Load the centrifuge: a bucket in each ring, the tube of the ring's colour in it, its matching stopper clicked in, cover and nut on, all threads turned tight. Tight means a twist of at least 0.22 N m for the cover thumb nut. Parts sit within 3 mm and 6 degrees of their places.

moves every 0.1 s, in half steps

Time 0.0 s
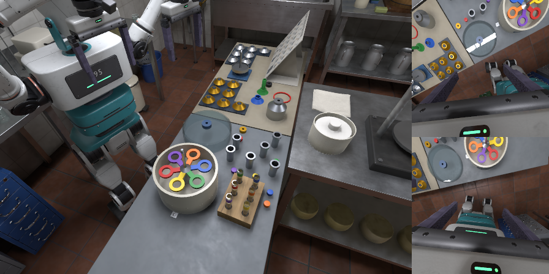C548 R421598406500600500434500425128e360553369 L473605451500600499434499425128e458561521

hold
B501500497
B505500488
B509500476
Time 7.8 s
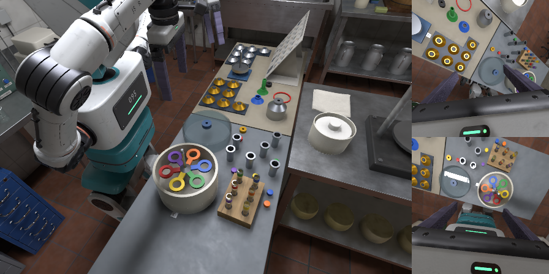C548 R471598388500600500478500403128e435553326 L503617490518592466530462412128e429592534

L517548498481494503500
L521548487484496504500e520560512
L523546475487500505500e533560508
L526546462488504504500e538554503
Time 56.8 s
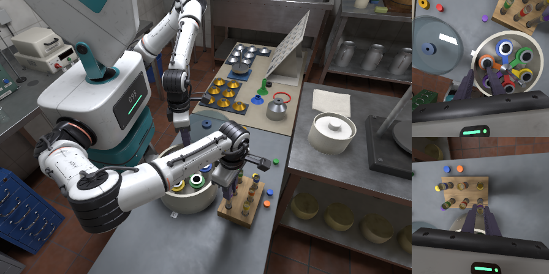C548 R509666339500600500446500416020e450591294 L476660387504600500512500401037e481566455

R494406519500498500500e490456516 L590498558502500490500
R488406533500496500500e494452523 L590502558502500490500
R477416552500496500500e498458528 L590506558503500492500
R466432566501494502500e499462530 L591508557503502492500
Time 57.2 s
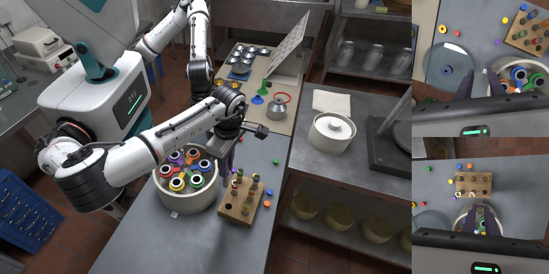C548 R505646348500600500448500415020e448581298 L496661400510599501511500401037e483569469

R455448574501492502500 L590510558502502490500
R445460577500494500500 L590510558500500491500
R434474574500494500500 L586512555500500491500
R425484569501492502500 L580516552503500492500
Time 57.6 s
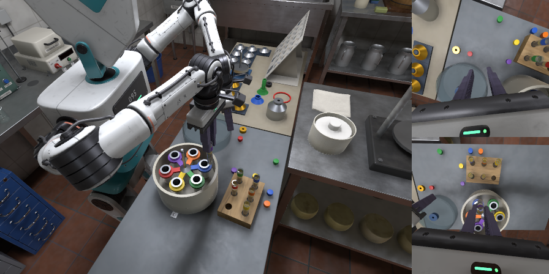C548 R492638365501600500453500412020e447574304 L516664413516599501511500401037e484575480

R416492560501492502500e487474513 L565516541503500492500
R413496553501492502500e482472509 L549516531501500493500
R410502543501492502500e482478505 L530512519
R412508533501494502500 L513508509501500497500
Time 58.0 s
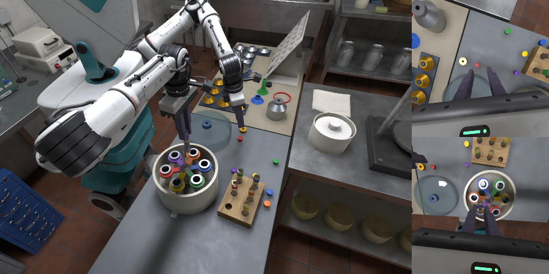C548 R472638376501600499458500409020e444568307 L525667419520598502511500401037e485578484

R427512519501494502500
R445512510 L500502500
R466512504501498502500
R483508502
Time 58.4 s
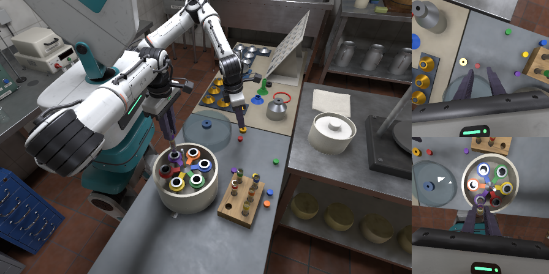C548 R462641378500600500461500408020e442567306 L526667419520598502511500401037e485578484

hold
R500502500
hold
hold
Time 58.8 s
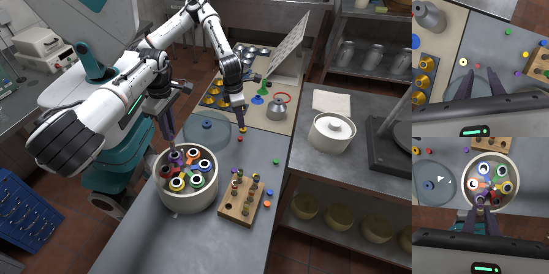C548 R461641378500600500461500408020e442567306 L526667419520598502511500401037e485578484

R503510501
R503524501
R500538500
R500548500502498499500e509510500
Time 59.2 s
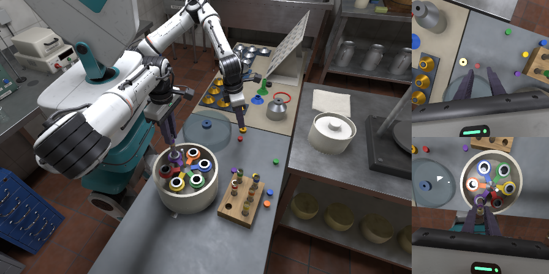C548 R462647378500600500461500408020e443568306 L526667419520598502511500401037e485578484

R500558500
R500564500
R500554500
R500538500
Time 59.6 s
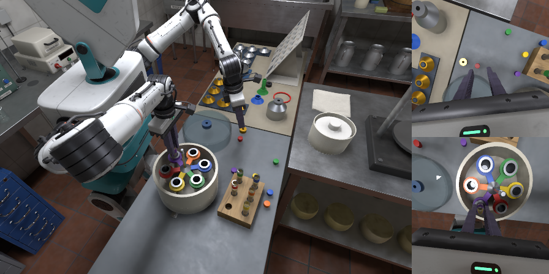C548 R462660378500600500461500408020e447572307 L526667419520598502511500401037e485578484

R500522500
R500510500
R500504500
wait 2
R500500500
hold
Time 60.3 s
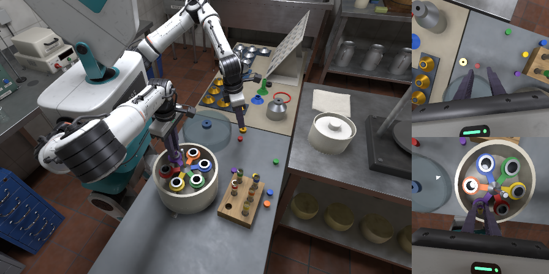C548 R462662378500600500461500408020e448573307 L526667419520598502511500401037e485579484

hold
hold
R500500500500500500512
hold
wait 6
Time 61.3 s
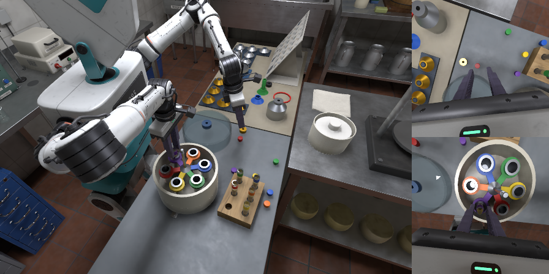C548 R462662378500600500461500408032e448573307 L526667419520598502511500401037e485578484

R500484500 L502498490500504500500
R500466496500502500505 L504498480500508500500
R496450479500504500500 L505496466500514500500
R491444460500506500500 L507494452500518500500
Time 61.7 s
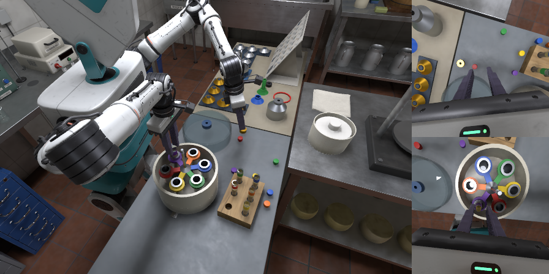C548 R461655376500600500460500408032e445571304 L526667415520598501504500400037e487579481

R491458433500510500500 L507494443500518500500
R493478411498512501500 L509494437500518500500
R501494403498512501500e436526427 L510494435500520500500e511502450
R509502403500514500500e437532433 L511494436499520498500e509502451
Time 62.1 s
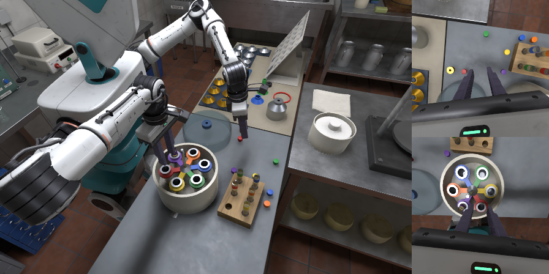C548 R460649358500600501452501412037e432575289 L528665401520598499490501401037e490580471

R518508403498514501500e445540440 L511494436497518499500e510508453
R526514406498514501500e453544452 L511496436498518501500
R537518410498514501500e463542463 L511498436500520500500
R544520415498512501500e475536472 L510496435499520498500
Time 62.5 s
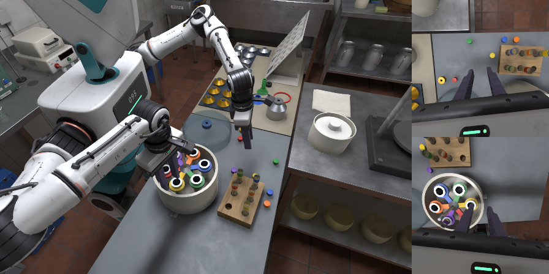C548 R466652338500600501443501418037e420585277 L530664387519598495475500403037e492583459

R552524420497512499500e488530481 L510498435499518498500
R561528425497514499500e498524487 L511498436499518498500
R566530431497514499500e509518495 L511500436500520500500
R570532438497512499500e519514502 L511500436500520500500
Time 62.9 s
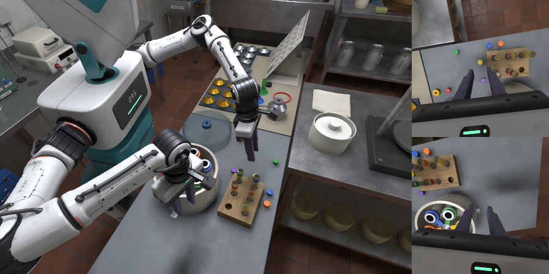C548 R478658321499600501435500424037e420591274 L532664372518598492461500408037e492587447

R573532445499512498500e531510509 L510502439497518499500
R573532454499512498500 L508504445497518499500
R560528468499510498500 L507506456499516498500
R548524480499508498500 L505508470500512500500
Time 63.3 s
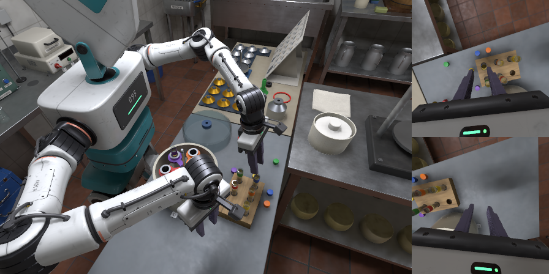C548 R493664310499600501429500430037e427593276 L534665360517598490449500414037e491592436

R531518491 L503506483500508500500
R516510496 L501506493
R506504499
hold
